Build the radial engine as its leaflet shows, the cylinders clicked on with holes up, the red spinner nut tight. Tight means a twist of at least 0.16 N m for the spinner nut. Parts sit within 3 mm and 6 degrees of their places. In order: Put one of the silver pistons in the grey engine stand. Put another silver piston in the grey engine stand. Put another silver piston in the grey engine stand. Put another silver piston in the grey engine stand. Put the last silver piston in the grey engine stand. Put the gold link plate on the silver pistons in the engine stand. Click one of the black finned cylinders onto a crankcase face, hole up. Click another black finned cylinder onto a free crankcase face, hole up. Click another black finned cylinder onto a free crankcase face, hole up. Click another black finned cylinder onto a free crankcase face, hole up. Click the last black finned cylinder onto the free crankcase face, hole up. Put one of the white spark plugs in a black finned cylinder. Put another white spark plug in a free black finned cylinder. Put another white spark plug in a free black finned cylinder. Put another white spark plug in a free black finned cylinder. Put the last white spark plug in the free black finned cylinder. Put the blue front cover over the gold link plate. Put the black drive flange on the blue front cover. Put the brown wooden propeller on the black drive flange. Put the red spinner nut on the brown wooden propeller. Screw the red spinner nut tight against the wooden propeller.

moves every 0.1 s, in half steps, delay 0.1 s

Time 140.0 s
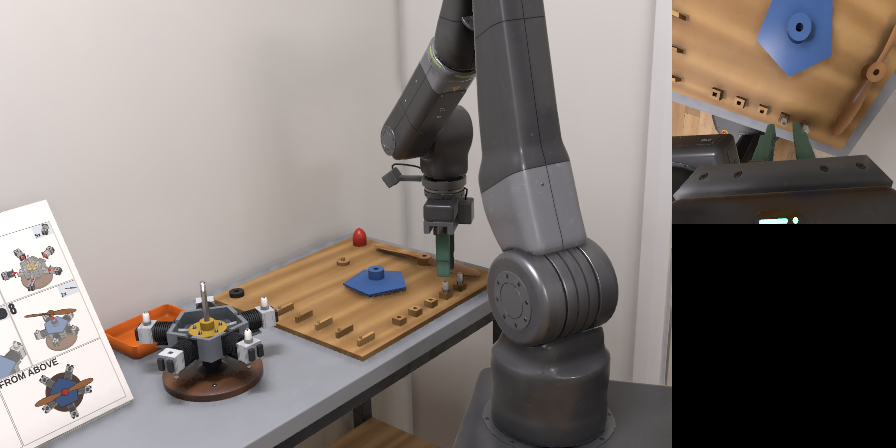C519 R537638574500600499529501596024e547507518

hold
hold
hold
R497500497
hold
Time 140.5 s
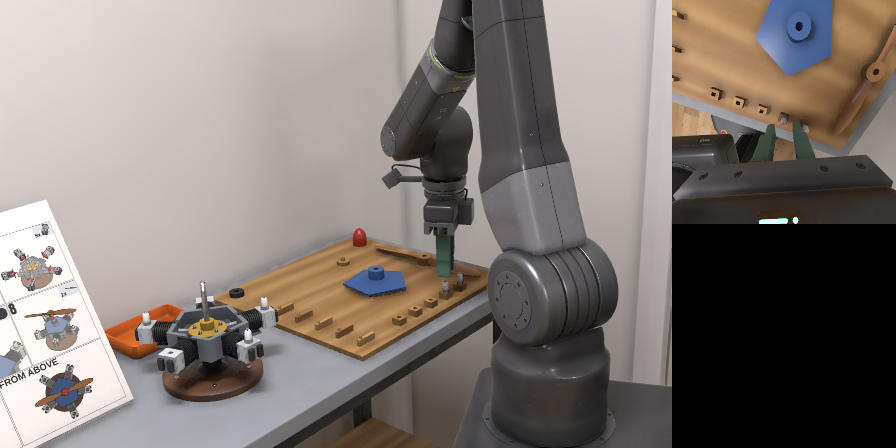C519 R537638574500600500529500596024e547507518

hold
hold
R501512497
R501526497
R500532500
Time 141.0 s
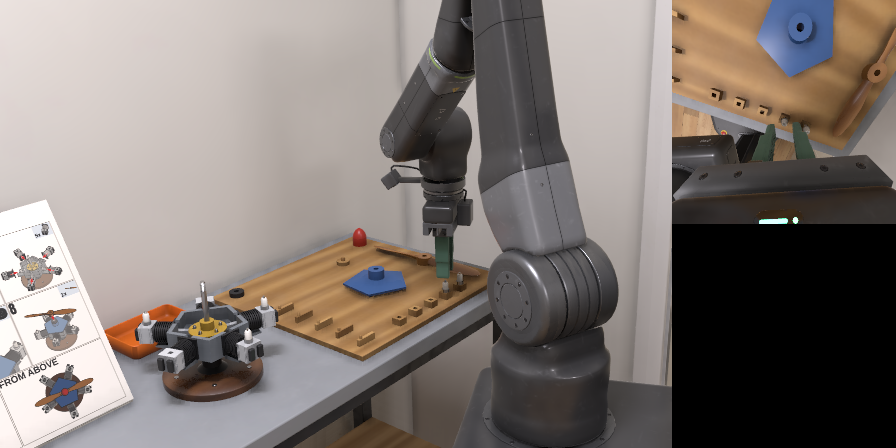C519 R537639574500600500529500596024e546507519

R500528500500500500476
R500516500
R499506498
hold
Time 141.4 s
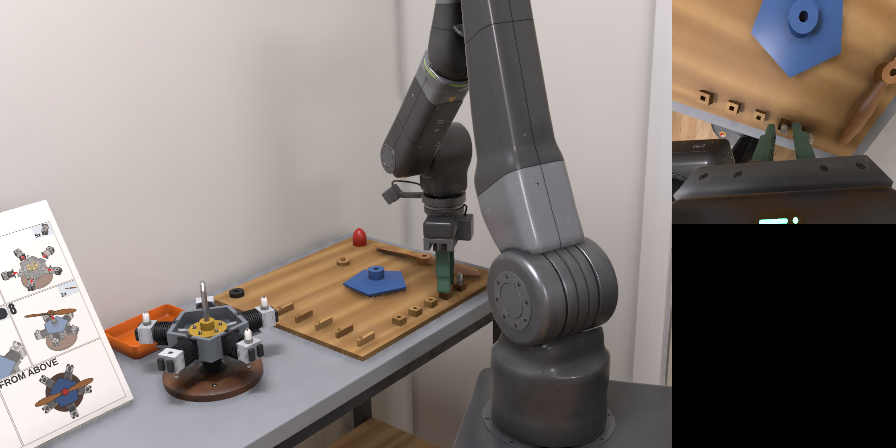C519 R537645574500600499529500596024e544509524

hold
hold
R501496497
R501484497
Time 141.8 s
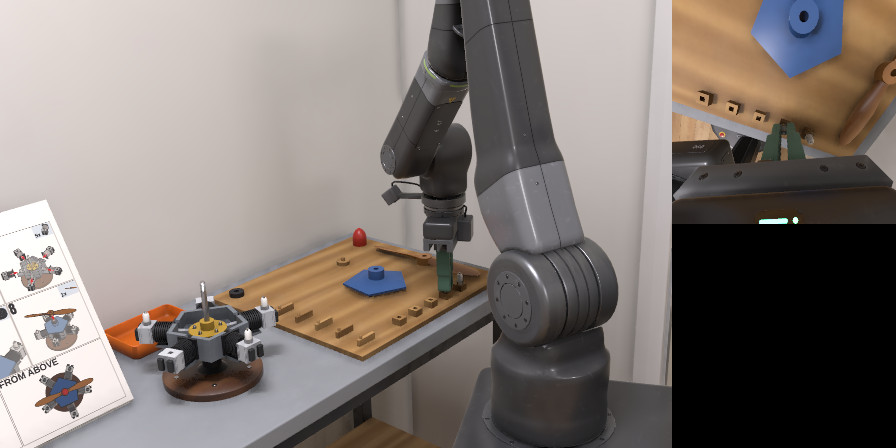C519 R537645574500600500529500596008e543509524

R497472497
R475466490
R450468484
R427472475
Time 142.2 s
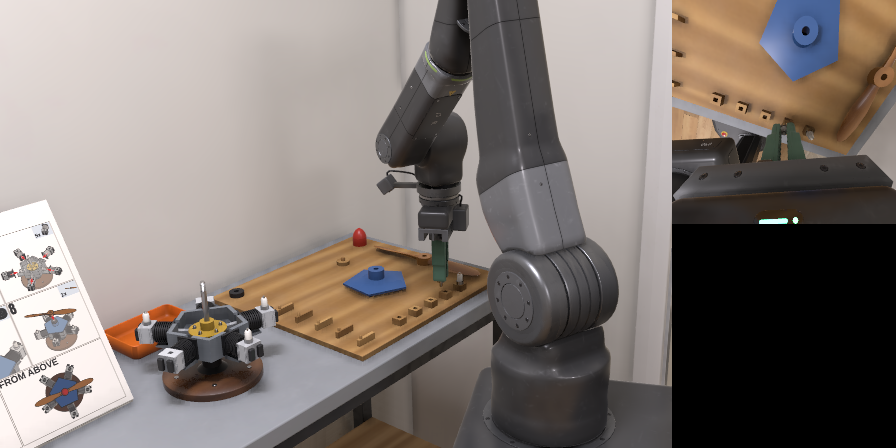C519 R534639573500600500529500596008e545507519

R413476470
R400478466
R393478464
R386478462
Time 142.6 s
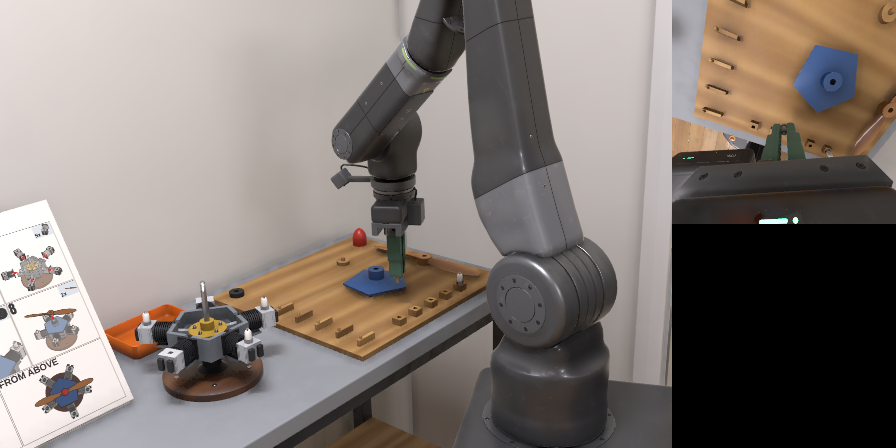C519 R514634567501600500529500596008e541506513

R381478460
R381480460
R381480460
R379478461
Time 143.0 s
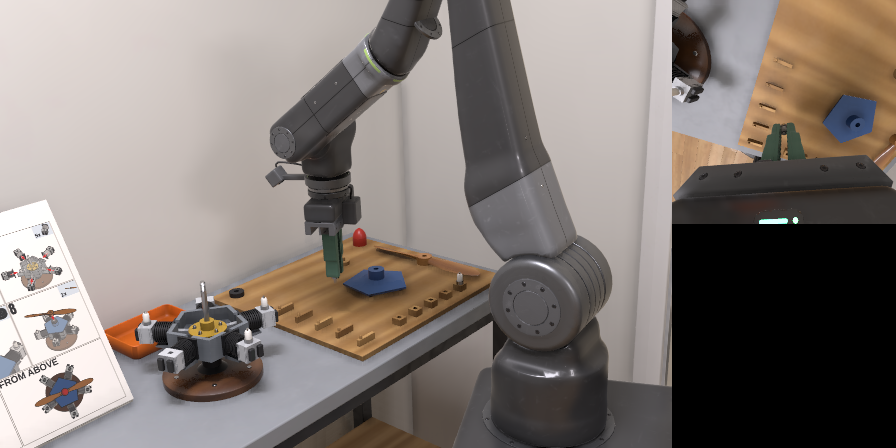C519 R489630559501600500529500596008e534507509

R379478461
R384480461
R388484462
R396488465
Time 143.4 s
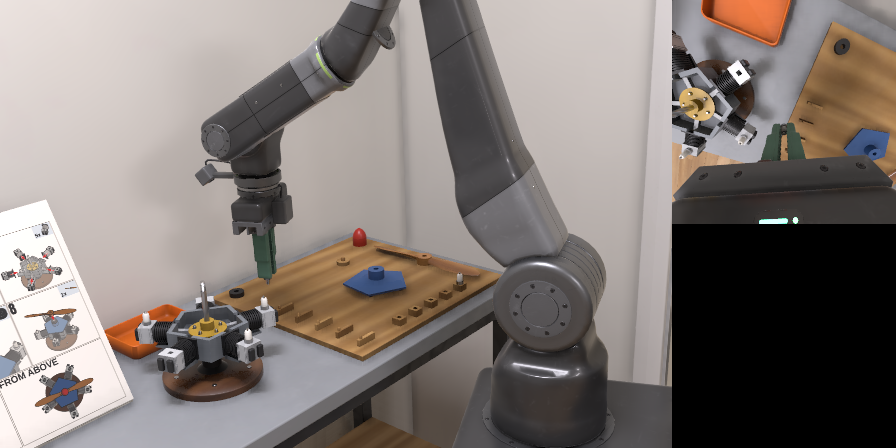C519 R464625551501600500529500596008e524510507

R404492469
R425500476
R449508482
R475508490
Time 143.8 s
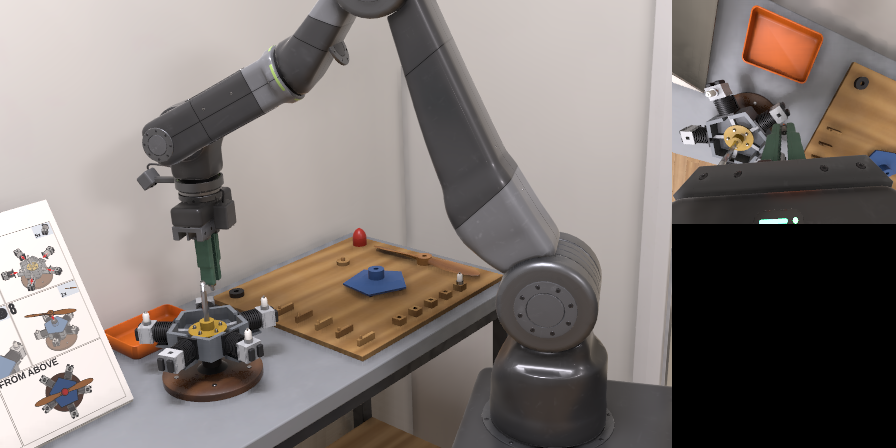C519 R446625545501600500529500596008e513514506

hold
R502498499
hold
hold
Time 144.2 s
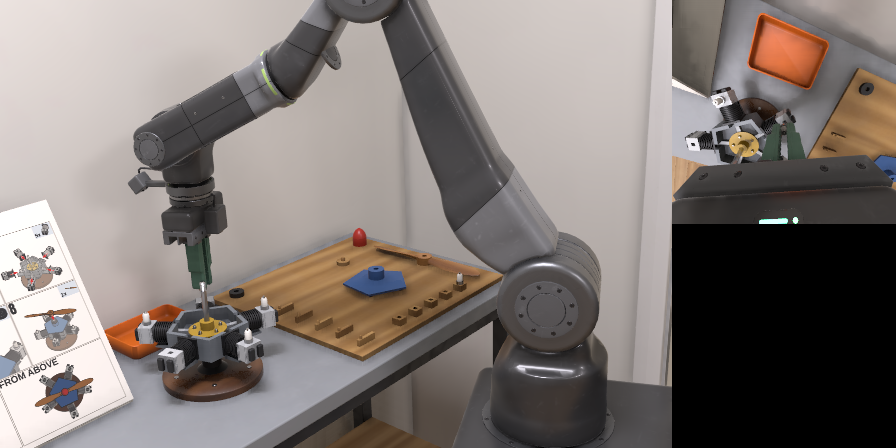C519 R443625544500600500529500596008e510515506

hold
hold
R504498501
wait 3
R500506500
R500512500
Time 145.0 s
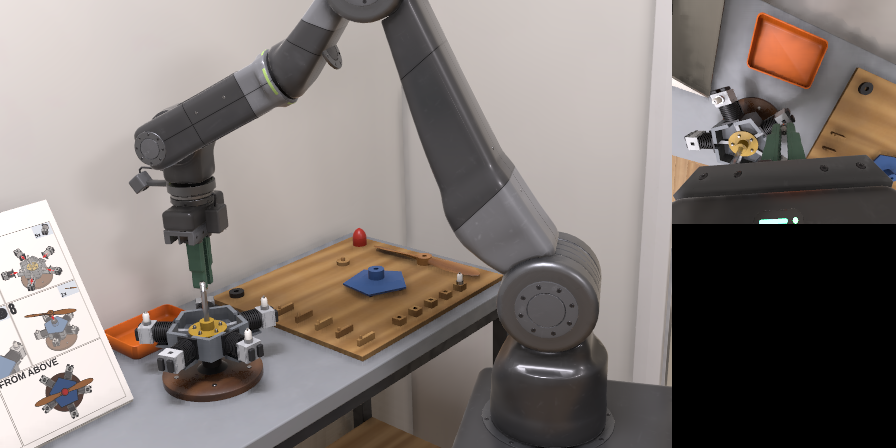C519 R444625544500600500529500596008e511515506

R502514499
R504512499
R504512499
R502512499
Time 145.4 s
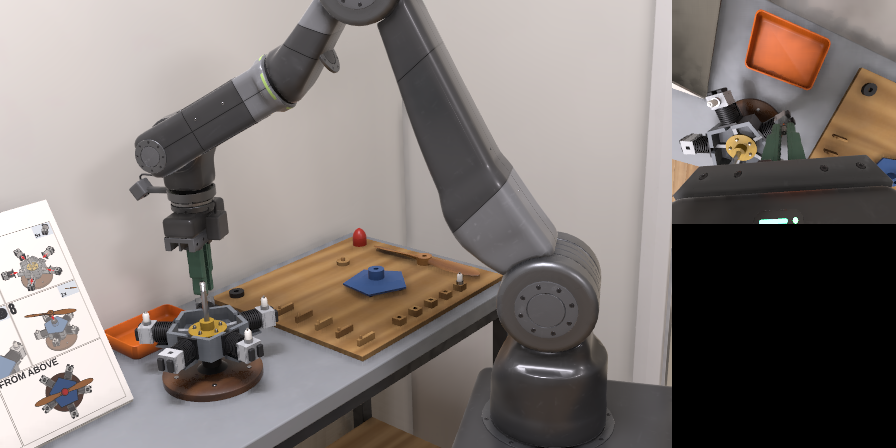C519 R444628544500600500529500596008e509516507

hold
hold
R502500499500500500514
R502500499500500500513
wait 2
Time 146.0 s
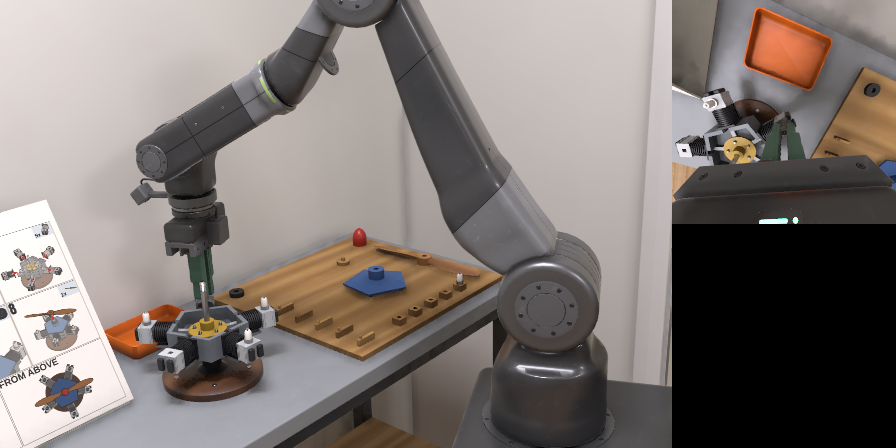C519 R444630544500600500529500596008e508517507

hold
R502500499
R502496499
R502482499
R504466501500500500503
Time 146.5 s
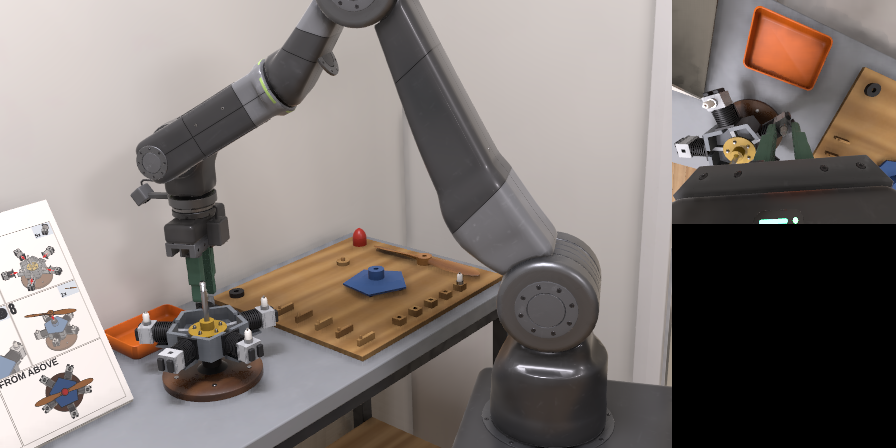C519 R444630544500600500529500596021e508517507

R520442508500498500500
R542430517500496500500
R573446527500494500500
R598474535500494500500
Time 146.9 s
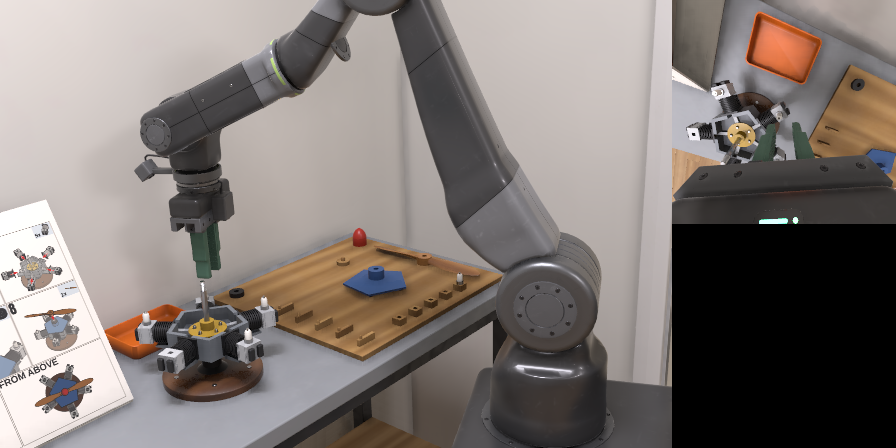C519 R448619546500600500528500596024e516513506

R608496540500492500500
R612512540500492500500
R612520540502492499500
R612524540502492499500
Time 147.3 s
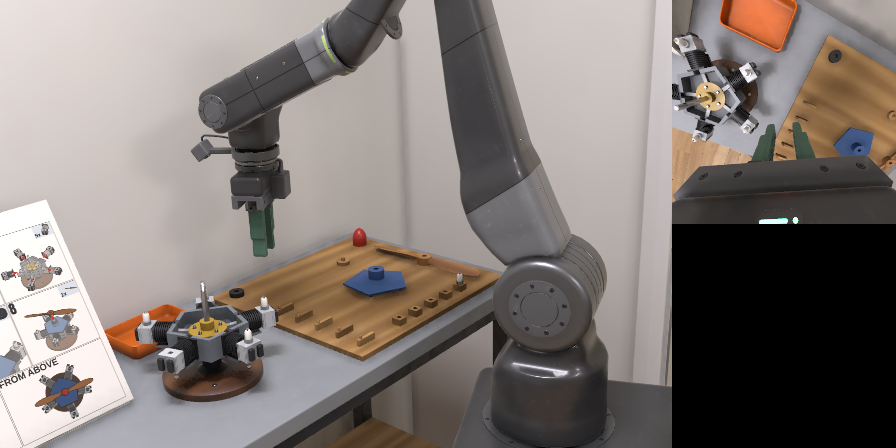C519 R470617554500600499522501597024e530508506

R610524541501492497500
R610524541499492498500
R610526541500492500500
R610526541502492499500
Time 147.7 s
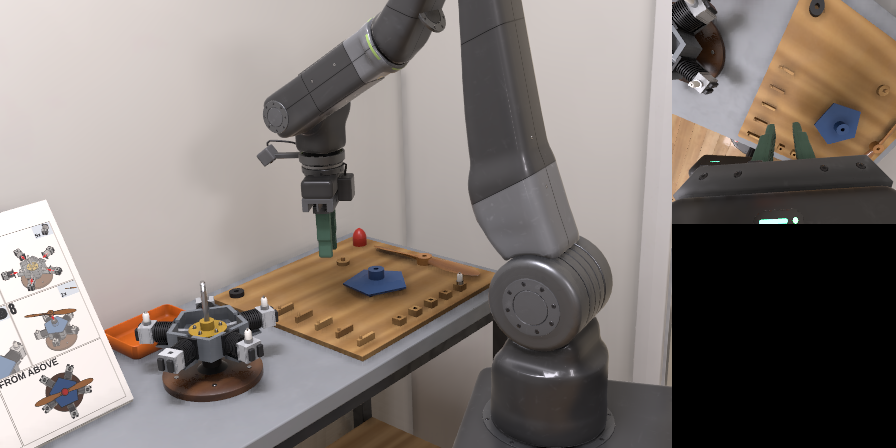C519 R493623563500600499517501599024e539506507

R610524541502490499500
R610524541501490497500
R609526542501492497500
R605528538501492497500
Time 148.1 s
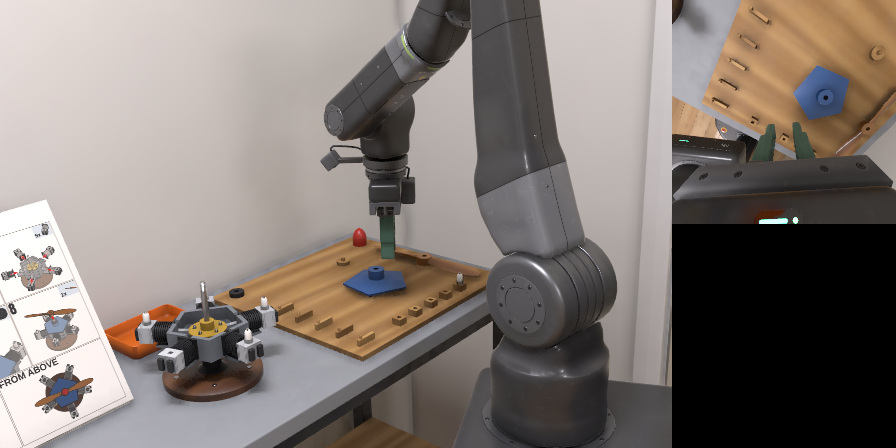C519 R514627570499600499511501599024e544505511

R598530537502492499500
R589530534502494499500
R569530526501496497500
R544528516
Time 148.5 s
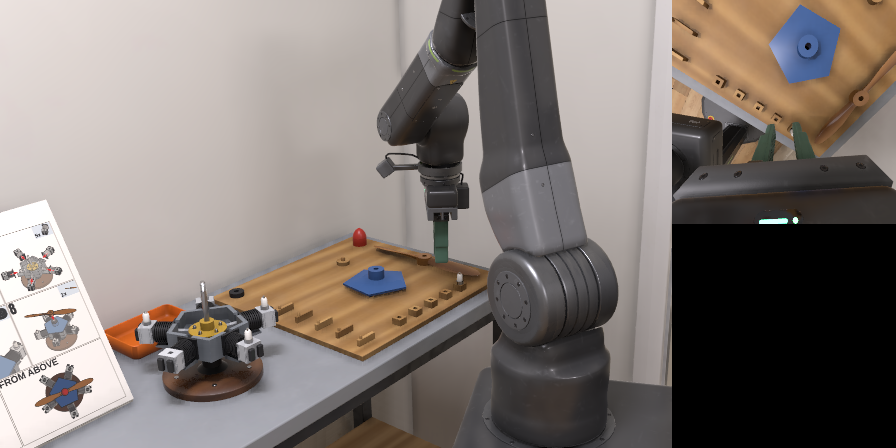C519 R538634579499600500505500600024e548507518

R520516508
R507506502500498500500
hold
hold
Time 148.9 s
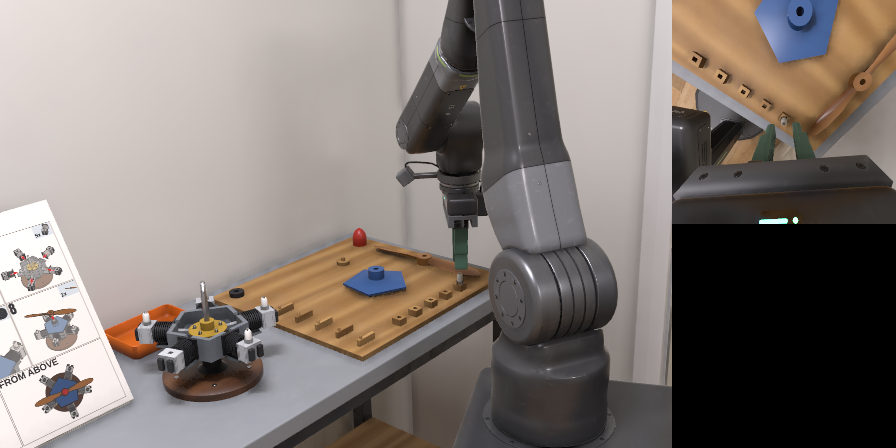C519 R544638581500600500503500600024e548508523

hold
hold
R497498499
R497498497
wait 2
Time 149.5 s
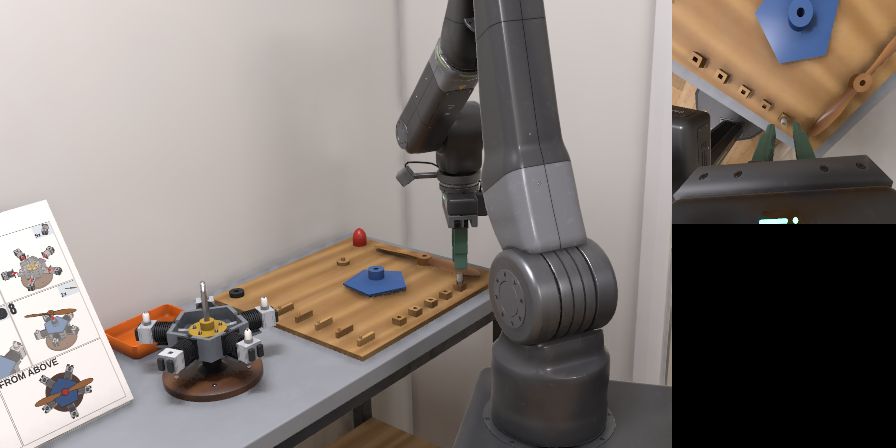C519 R544638581500600500503500600024e548508523

hold
R499514498
R500528500
R498532501
R499528498502500499476
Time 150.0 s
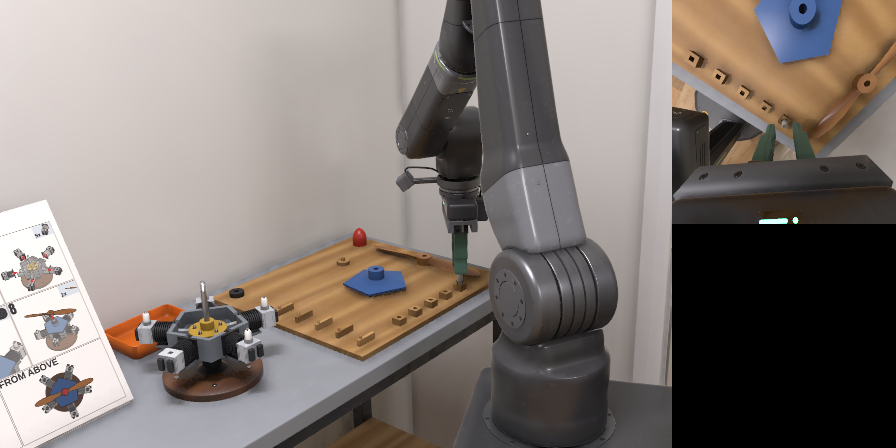C519 R544641581500600499503501600024e547509526

R499516498
R499506498
hold
hold
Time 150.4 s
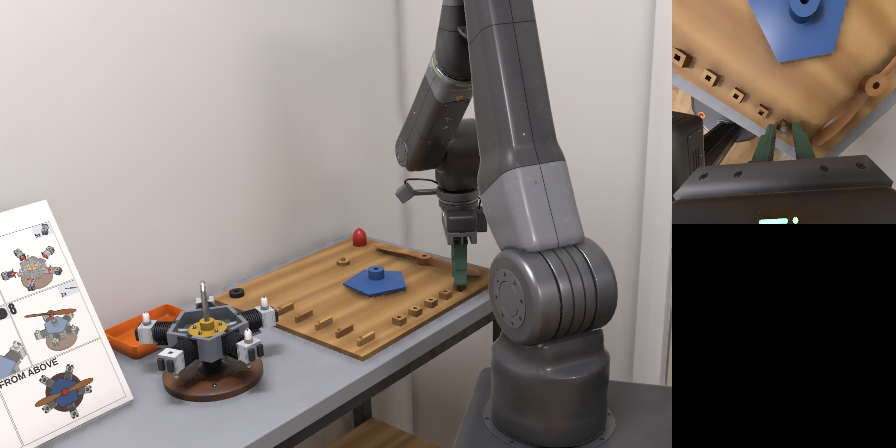C519 R544645582500600500503500600024e546510529

hold
R499496498
R499484498
R497470497
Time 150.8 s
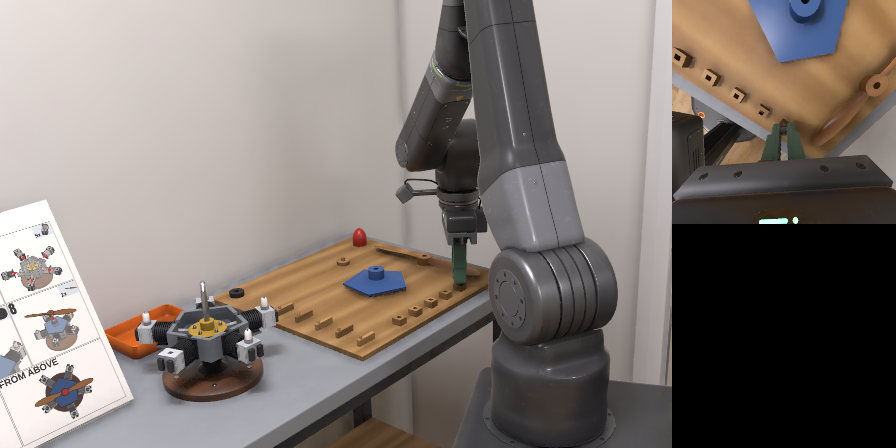C519 R544645581500600500503500600008e546510529

R481466483
R461468467
R441472453
R429476445
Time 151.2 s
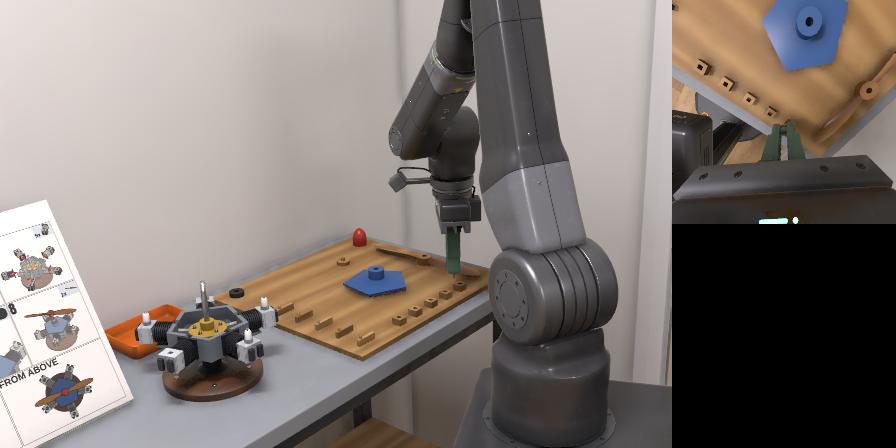C519 R540639578500600500503500600008e547507521

R420480438
R414480433
R406480430
R403480427
